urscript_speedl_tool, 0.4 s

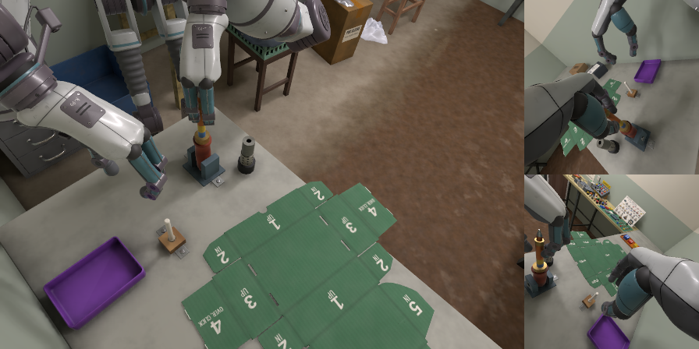R -156 459 294, 5 100 -1, 94 -5 -35, 50, tips 21 23 153, 30 93 155, 6 93 154. L -68 486 471, 1 100 -5, -12 5 99, 18, tips 21 -37 153, 30 -75 155, 6 -76 154. Base. Camera 1491, 9 83 55, 99 -11 0

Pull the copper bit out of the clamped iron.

speedl(in_tool([0.000, 0.000, 0.000, 0.00, 0.00, 0.00]), a=5) # right
rq_move(148) # right
set_thumb([0.000, 0.000, 0.000]) # right
set_index([0.000, 0.000, 0.000]) # right
set_middle([0.000, 0.000, 0.000]) # right
speedl(in_tool([0.000, 0.000, 0.000, 0.00, 0.00, 0.00]), a=5) # left
rq_move(246) # left
set_thumb([0.001, -0.013, 0.000]) # left
set_index([0.000, 0.007, 0.000]) # left
set_middle([0.000, 0.012, 0.000]) # left
set_base([0.000, 0.000, 0.000])
